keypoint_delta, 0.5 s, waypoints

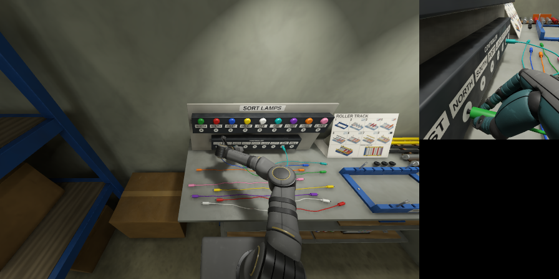R 178 651 644, 5 69 72, 100 0 -6, 3, tips 12 28 104, 13 50 106, 5 38 53. Base. Head 0 42. Camera 740, 0 66 75, 100 0 0

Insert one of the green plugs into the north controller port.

R504510475486484514500484515t500494500i500506500m500499501 B500501500
